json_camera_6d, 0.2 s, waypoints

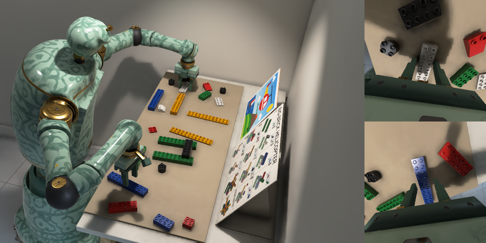R -184 200 1408, -6 80 60, -50 50 -71, 43. L 15 -171 1983, -7 79 60, 93 27 -25, 43. Base. Camera 1084, 7 -80 -60
{"right": {"position": [-0.184, 0.200, 1.408], "rotation": [0.864, 0.342, -0.369, -0.500, 0.497, -0.710], "gripper": 0.043}, "left": {"position": [0.015, -0.171, 1.983], "rotation": [0.362, -0.544, 0.757, 0.929, 0.273, -0.248], "gripper": 0.043}, "base": [0.000, 0.000, 0.000]}

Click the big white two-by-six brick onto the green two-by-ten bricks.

{"right": {"position": [-0.184, 0.200, 1.408], "rotation": [0.864, 0.342, -0.369, -0.499, 0.497, -0.710], "gripper": 0.043}, "left": {"position": [0.015, -0.171, 1.982], "rotation": [0.362, -0.539, 0.761, 0.930, 0.268, -0.252], "gripper": 0.003}, "base": [0.000, 0.000, 0.000]}
